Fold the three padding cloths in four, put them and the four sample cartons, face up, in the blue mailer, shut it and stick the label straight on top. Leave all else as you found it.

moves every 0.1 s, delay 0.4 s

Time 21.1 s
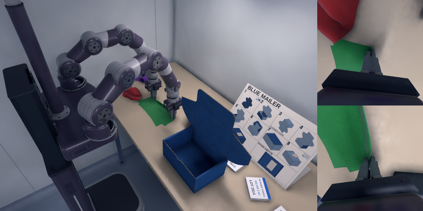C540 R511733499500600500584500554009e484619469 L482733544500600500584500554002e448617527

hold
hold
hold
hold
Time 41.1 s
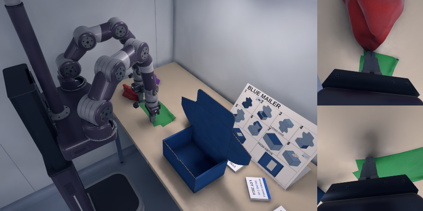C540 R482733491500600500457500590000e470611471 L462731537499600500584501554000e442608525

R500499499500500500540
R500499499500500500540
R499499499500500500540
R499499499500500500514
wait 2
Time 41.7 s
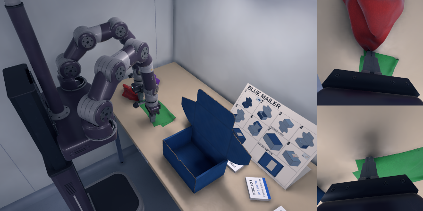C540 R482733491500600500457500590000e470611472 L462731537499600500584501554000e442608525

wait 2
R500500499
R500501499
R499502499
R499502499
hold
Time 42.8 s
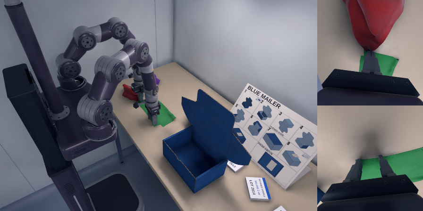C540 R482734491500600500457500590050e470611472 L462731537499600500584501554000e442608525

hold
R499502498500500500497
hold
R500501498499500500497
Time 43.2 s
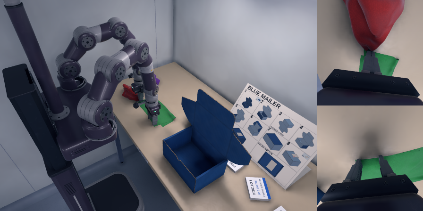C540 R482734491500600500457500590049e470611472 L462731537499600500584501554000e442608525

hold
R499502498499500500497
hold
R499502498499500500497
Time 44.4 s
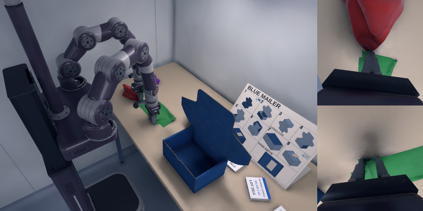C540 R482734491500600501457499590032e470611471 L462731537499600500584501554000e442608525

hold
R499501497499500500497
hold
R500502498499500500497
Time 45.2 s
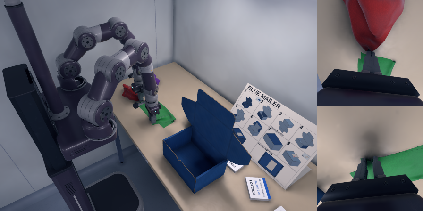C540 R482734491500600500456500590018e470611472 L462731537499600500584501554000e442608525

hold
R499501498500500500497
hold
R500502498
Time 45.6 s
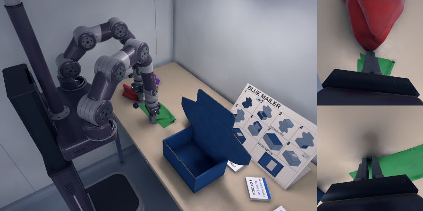C540 R482734491500600500456500590012e470611471 L462731537499600500584501554000e442608525

hold
hold
hold
hold
hold
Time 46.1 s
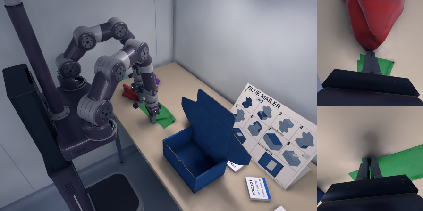C540 R482734491500600501456500590011e470611471 L462731537499600500584501554000e442608525

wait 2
L501499499500500500540
L503499498500500500540
L505500497500500499539
L506500497
L504502498
L502505499
R499502499 L501505499
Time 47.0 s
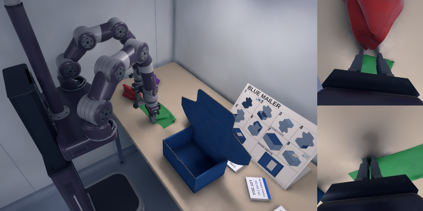C540 R482734491500600501456500590011e470611471 L463731537499600500584501554048e442608525

L500504499
hold
hold
hold
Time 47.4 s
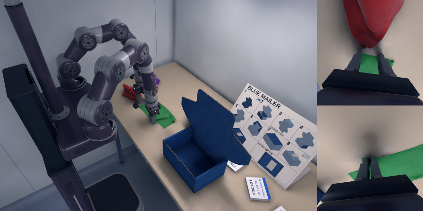C540 R482734491500600501456499590011e470611471 L465733536500600500584500554048e443610525

hold
hold
L499499500
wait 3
L500500499
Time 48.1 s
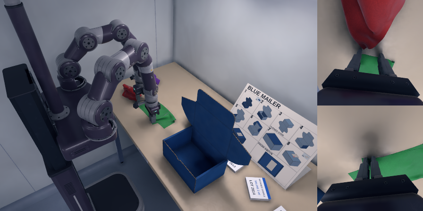C540 R482734491500600501456500590011e470611472 L465733536500600500584500554048e444611525

L500501499
L500502500
L499502500
L499502499
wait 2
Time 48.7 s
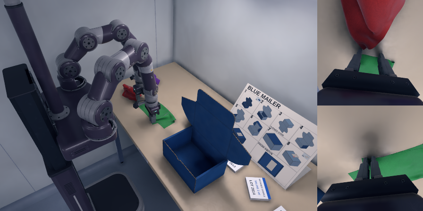C540 R482734491500600501456500590011e470611472 L465734536500600500584500554048e444611525

hold
L499502499500499501497
hold
L498502499500500501497
hold
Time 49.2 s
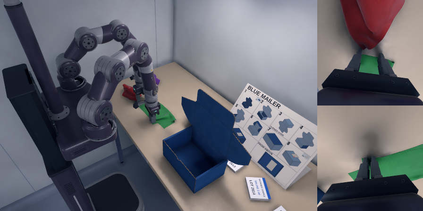C540 R482734491500600501456500590011e470611472 L465734536501600500584499554048e444611525

L498501499500500501497
hold
L498502499500500501497
hold
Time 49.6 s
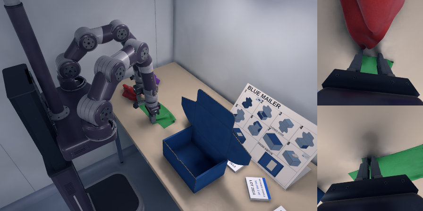C540 R482734491500600501456500590011e470611472 L465734536501600500584499554042e444611525

L498502499499500501497
hold
L498502499500500501497
hold
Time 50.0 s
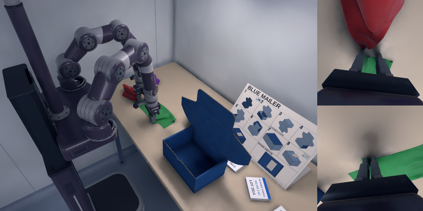C540 R482734491500600501456500590011e470611472 L465734536501600501584499554036e444611525

L498502498500500501497
hold
L498502499500500501497
hold
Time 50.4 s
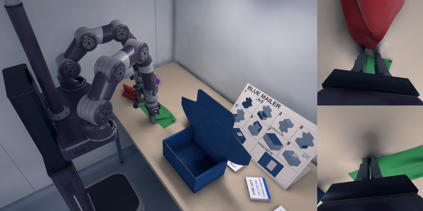C540 R482734491500600501456500590011e470611472 L465734537501600500584499554030e444611525

L498501499500500501497
L498502499
L499502499499500500497
hold
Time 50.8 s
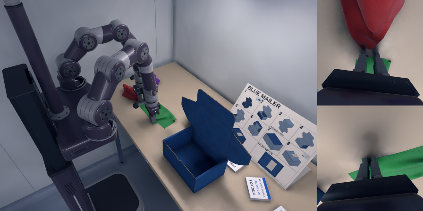C540 R482734491500600501456500590011e470611472 L465734536501600501584499554024e444611525

L498502499500500501497
hold
L498502498500500501497
hold
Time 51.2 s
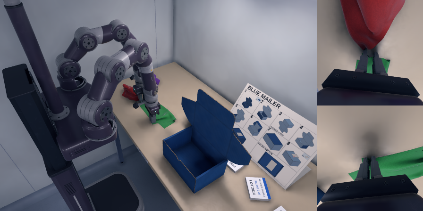C540 R482734491500600501456500590011e470611472 L465734536501600500584499555019e444611525

L498502499500500501497
hold
L498502499500500501497
hold
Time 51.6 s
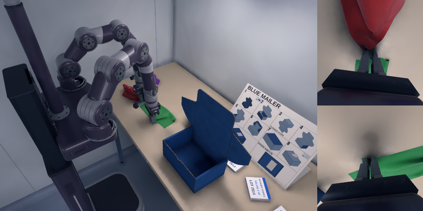C540 R482734491500600501456500590011e470611472 L465734536501600500584499555013e444611525

L498502499500500501497
hold
hold
hold
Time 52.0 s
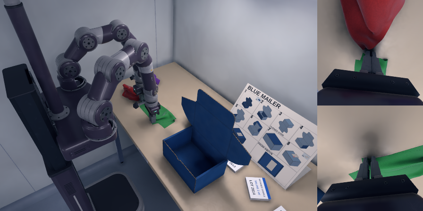C540 R482734491500600501456500590011e470611472 L465734536501600500584499555005e444611525

hold
L499502499500500500508
hold
hold
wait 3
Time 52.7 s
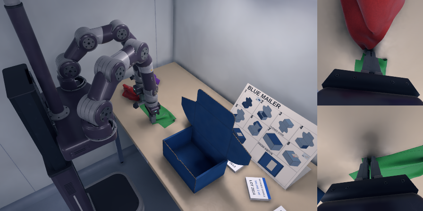C540 R482734491500600501456500590011e470611472 L465734536501600500584499555002e444611525

hold
R499502499499500500496 L498502499500500501504
R499502499499500500504
R499502498499500500504
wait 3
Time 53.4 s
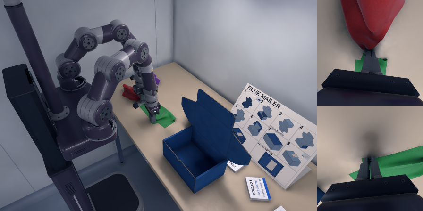C540 R482734491500600500456500590010e470611472 L465734536501600500584499555002e444611525

hold
R501496499500500501500 L499497498
R504488500 L499492498
R506479502 L500484498
R506472503500499500500 L500479498
R505469502 L499477498
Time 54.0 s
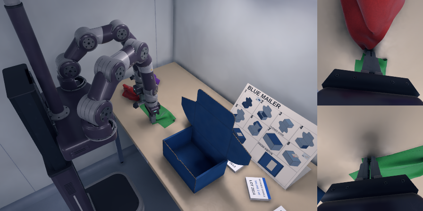C540 R482734491501600500456500590010e470611472 L465734536501600500584499555002e444611525

R505469501499499500500 L499476497
R505470501499498500500 L500476497499501501500
R503470500 L500476498
R502469499500499500500 L499476498
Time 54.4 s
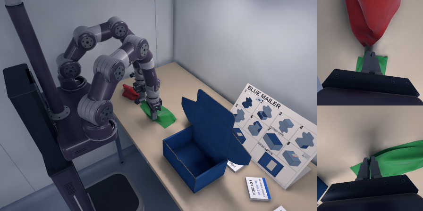C540 R485725492500600500456500590010e470604469 L465728536500600500584500555002e442606523

R500469498500498500500 L498476497
R499469497500498501500 L497475495
R498469496499498501500 L496474495
R497470496499498500500 L495474495
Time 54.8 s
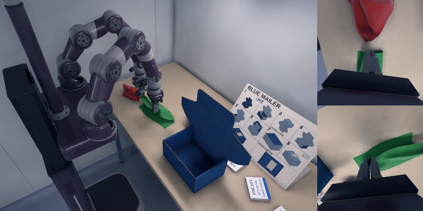C540 R487712493500600500454500589010e467595464 L465717535500600500584500554002e438597521

R496470496500498500500 L494475494
R496470495500498500500 L493475493
R495470494500497500500 L492474492
R493470493499497500500 L491473491
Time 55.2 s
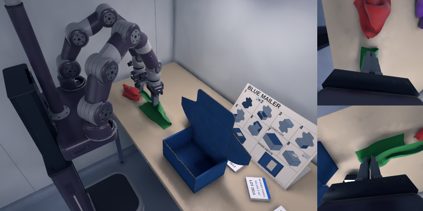C540 R487698492499600500451500587010e464585457 L464706534500600500584500554002e433589518

R492470494499498500500 L489474491
R489472492 L487475490
R487475491500499501500 L484476488
R484478489 L481479487
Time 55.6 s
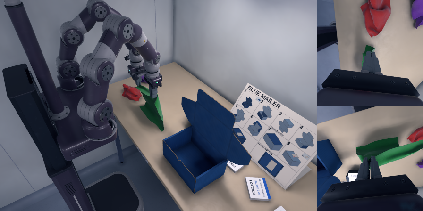C540 R485685490500600500448499586010e459577450 L461695531500600500584500554002e425581513

R482480487 L480482486
R484485489 L483486488
R488491492 L487490491
R494495496 L494495495
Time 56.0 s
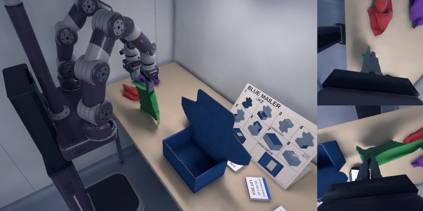C540 R480672487500600500446500584010e452571442 L455684527500600500584500554002e415573508

R498498499
hold
L500500500
hold
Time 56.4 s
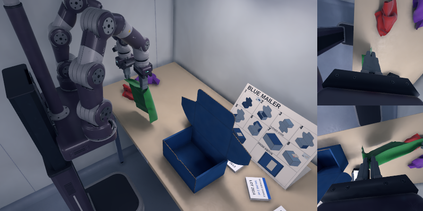C540 R474666482499600500446500584010e447567435 L447677522500600500584500554002e407568503

hold
hold
hold
hold
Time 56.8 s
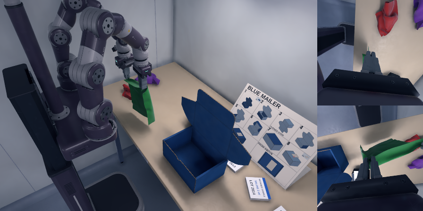C540 R473666482499600500446500584010e447567434 L447677522499600500584501554002e406568503

hold
R498500499500498499500 L499499499
R498502499500494499500
R498504499500491500500
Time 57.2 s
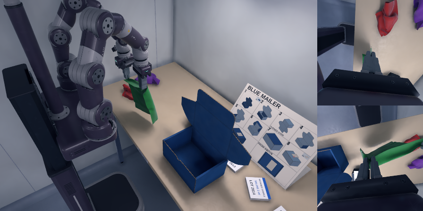C540 R473666482499600500446500584010e447567434 L447677522499600500584501554002e406568503

R498506499500489500500 L499500499
R499507499500488500500 L499501499
R499507499500488500500 L499501499
R499508498500488500500 L499502499
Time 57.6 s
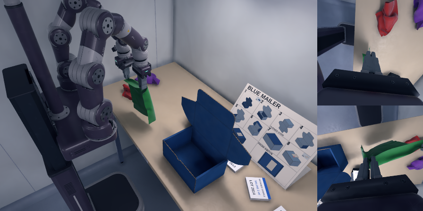C540 R473666482500600500444500583010e446567435 L447677522499600500584501554002e406568503

R499509499500488500500 L499502499
R499509499500488500500 L499502499501500499500
R499510499501488499500 L499503499
R499511499501488499500 L499503499
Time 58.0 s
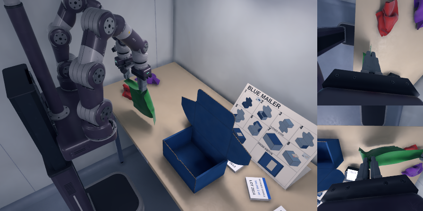C540 R473669482500600499429500570010e447568436 L447678522499600500584501554002e406568503

R499510499500488500500 L499503499
R499510499500488500500 L499504499
R500512500500488500500 L500505499
R502513501500488500500 L501508501
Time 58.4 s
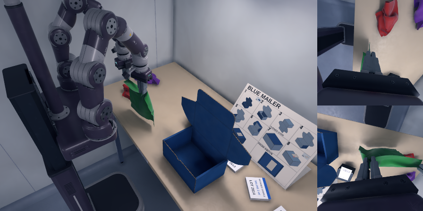C540 R473674482500600500417500555009e448569438 L447679522500600500584500554002e407568503

R504513502501488500500 L503511502
R504514502501489500500 L505514503
R505513503500491499500 L506514503
R507513504500495499500 L507513504
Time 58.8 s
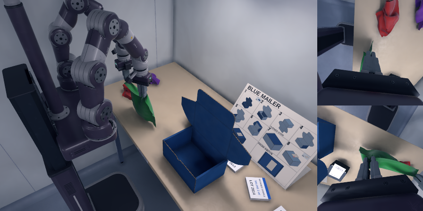C540 R472679482500600499408500539009e450571442 L447681522500600500584500554002e408569504

R508513505 L507513505
R508513505 L507513505
R508512505 L508512505
R509511505 L509511506
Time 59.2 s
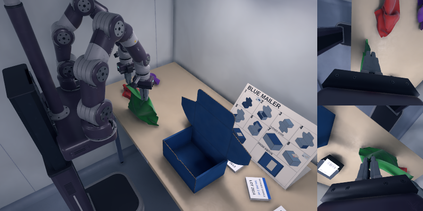C540 R475686483500600500403500523009e453574446 L449687523500600500584500554002e414573507

R509511506 L509511506
R509511506 L509511506
R509511505 L509511506
R509511506 L509511506
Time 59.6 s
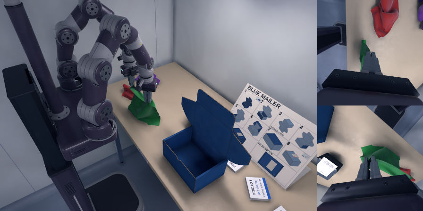C540 R478691486500600499402500522009e457579451 L453693525500600500584500554002e420577510

R510511506 L510511506
R510510506 L510510506
R510510506 L510510506
R510510506 L510510506
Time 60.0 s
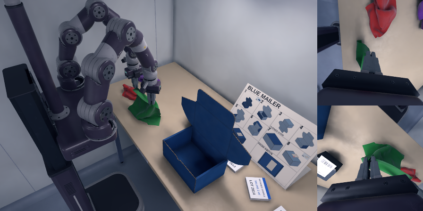C540 R483697489500600499402500522009e461583455 L458699529500600500584500554002e426582513

R510510507 L510510507
R510510507 L510510507
R510510506 L510509507
R510510506 L511509507
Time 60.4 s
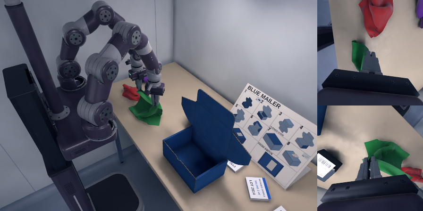C540 R488702492500600499402500522009e465588459 L462704532500600500584500554002e431587516

R511509507 L511509506
R511509507 L510510506
R510509507 L510510507
R510509507 L511509507
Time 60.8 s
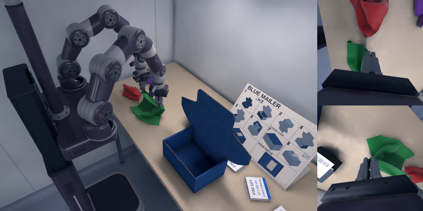C540 R493707495500600499402500522009e469594462 L467709535500600500584500554002e435592518

R511509507 L511508507
R509507505 L508506506
R506504503 L505504503
R502501501 L502502501
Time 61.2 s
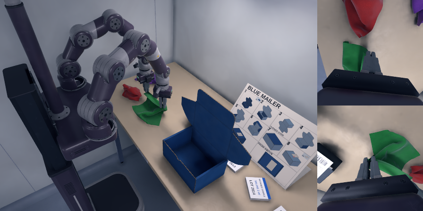C540 R498712498500600500402501522009e472599465 L472714538500600500584500554002e439598521

hold
hold
R498494499500501501500 L498493498
R497488498500503501500 L497487497499500501500
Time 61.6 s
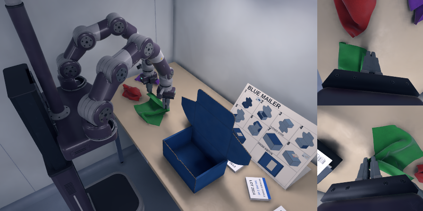C540 R502715501500600500402501522009e475604467 L477717541500600500584500554002e442602522

R495481495499505501500 L495481496
R493476494498507501500 L493477495499500501500
R492474494498508502500 L492475494499500502500
R491475493499508502500 L491475493498500503500
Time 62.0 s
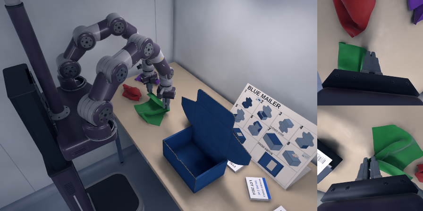C540 R502714501500600500402500522009e475603466 L477716541500600500584500554002e441602522

R491476492499508502500 L491475493
R490477491498508502500 L489476492499500502500
R488477491498508502500 L488477491499500502500
R487477491498508502500 L487478491498499502500
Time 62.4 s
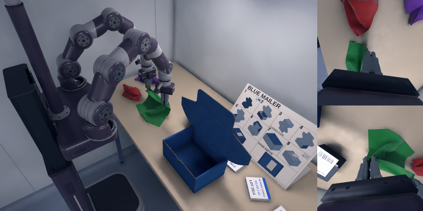C540 R500705499498600498405499532009e472596463 L474707539498600499584502554002e437594520

R486479490498508502500 L486479490498499503500
R485480489498509502500 L485480489498500503500
R484481488497509503500 L484480489498501503500
R483482488497508503500 L483481488498500503500
